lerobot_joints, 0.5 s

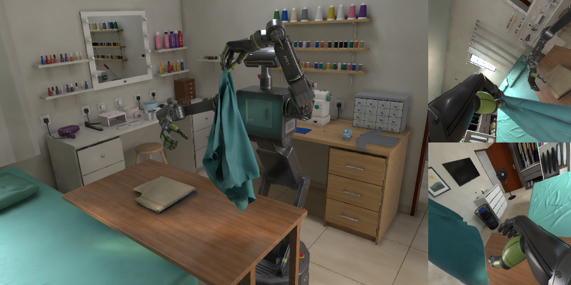R joints 69 54 -60 96 -72 38 -135, 561 -121 1152, -8 90 -42, 100 9 0, 60, tips 15 9 125, 21 84 125, 4 85 125, -13 85 121, -28 87 109. L joints 115 22 -38 45 104 -96 -52, 531 133 1470, 42 -36 -84, 5 93 -37, 0, tips 14 -44 124, 22 -53 126, 3 -48 124, -12 -46 122, -28 -49 109. Torso joints 458. Base. Camera 1557 911 1644, -72 -61 -34, -63 78 -5
{"right_j1.pos": 69.3, "right_j2.pos": 54.5, "right_j3.pos": -59.7, "right_j4.pos": 95.8, "right_j5.pos": -72.2, "right_j6.pos": 38.2, "right_j7.pos": -135.4, "right_grip.pos": 63, "right_thumb_x.pos": 15.0, "right_thumb_y.pos": 9.4, "right_thumb_z.pos": 124.6, "right_index_x.pos": 20.9, "right_index_y.pos": 84.5, "right_index_z.pos": 125.1, "right_middle_x.pos": 3.8, "right_middle_y.pos": 84.6, "right_middle_z.pos": 124.8, "right_ring_x.pos": -12.8, "right_ring_y.pos": 84.9, "right_ring_z.pos": 121.4, "right_little_x.pos": -27.7, "right_little_y.pos": 86.7, "right_little_z.pos": 109.4, "left_j1.pos": 115.4, "left_j2.pos": 22.4, "left_j3.pos": -38.5, "left_j4.pos": 45.3, "left_j5.pos": 103.6, "left_j6.pos": -96.1, "left_j7.pos": -52.4, "left_grip.pos": 0, "left_thumb_x.pos": 14.5, "left_thumb_y.pos": -43.8, "left_thumb_z.pos": 124.2, "left_index_x.pos": 22.0, "left_index_y.pos": -52.6, "left_index_z.pos": 126.4, "left_middle_x.pos": 2.7, "left_middle_y.pos": -48.0, "left_middle_z.pos": 124.3, "left_ring_x.pos": -12.4, "left_ring_y.pos": -46.5, "left_ring_z.pos": 122.0, "left_little_x.pos": -28.0, "left_little_y.pos": -49.0, "left_little_z.pos": 109.3, "t1.pos": 457.8, "forward.pos": 0.0, "left.pos": 0.0, "turn_left.pos": 0.0}

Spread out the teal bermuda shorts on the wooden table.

{"right_j1.pos": 69.3, "right_j2.pos": 54.5, "right_j3.pos": -59.7, "right_j4.pos": 95.9, "right_j5.pos": -72.2, "right_j6.pos": 38.2, "right_j7.pos": -135.4, "right_grip.pos": 62, "right_thumb_x.pos": 15.0, "right_thumb_y.pos": 9.1, "right_thumb_z.pos": 124.6, "right_index_x.pos": 20.9, "right_index_y.pos": 84.3, "right_index_z.pos": 125.1, "right_middle_x.pos": 4.3, "right_middle_y.pos": 84.9, "right_middle_z.pos": 124.8, "right_ring_x.pos": -13.0, "right_ring_y.pos": 85.5, "right_ring_z.pos": 121.3, "right_little_x.pos": -27.6, "right_little_y.pos": 87.4, "right_little_z.pos": 109.5, "left_j1.pos": 121.7, "left_j2.pos": 15.0, "left_j3.pos": -38.1, "left_j4.pos": 24.7, "left_j5.pos": 105.3, "left_j6.pos": -107.0, "left_j7.pos": -72.1, "left_grip.pos": 0, "left_thumb_x.pos": 21.7, "left_thumb_y.pos": -87.7, "left_thumb_z.pos": 95.5, "left_index_x.pos": 17.9, "left_index_y.pos": -24.2, "left_index_z.pos": 111.5, "left_middle_x.pos": 4.9, "left_middle_y.pos": -37.5, "left_middle_z.pos": 117.9, "left_ring_x.pos": -12.4, "left_ring_y.pos": -46.4, "left_ring_z.pos": 122.1, "left_little_x.pos": -27.9, "left_little_y.pos": -49.0, "left_little_z.pos": 109.3, "t1.pos": 457.8, "forward.pos": 0.0, "left.pos": -0.1, "turn_left.pos": 0.0}
